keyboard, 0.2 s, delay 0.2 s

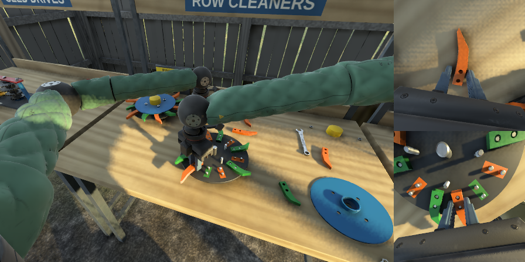R -6 464 395, 0 100 0, 67 0 -74, 20. L 17 501 708, 0 100 0, 37 0 -93, 32. Base. Camera 515, 0 63 78, 100 0 0

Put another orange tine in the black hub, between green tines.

R> z13 L> s1 x32
